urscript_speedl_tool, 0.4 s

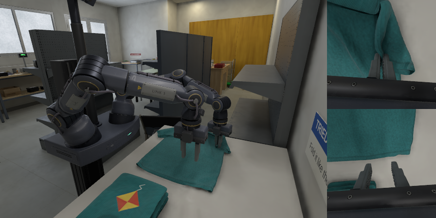R 87 380 552, 0 100 -1, 89 0 -47, 39. L 269 486 794, 1 100 0, 79 -1 -61, 4. Base. Camera 1302, -1 33 94, 100 3 0

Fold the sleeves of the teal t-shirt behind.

speedl(in_tool([0.000, 0.000, 0.000, 0.00, 0.00, 0.00]), a=5) # right
rq_move(165) # right
speedl(in_tool([0.001, 0.002, -0.003, -0.01, 0.00, -0.01]), a=5) # left
rq_move(255) # left
set_base([0.000, 0.000, 0.000])
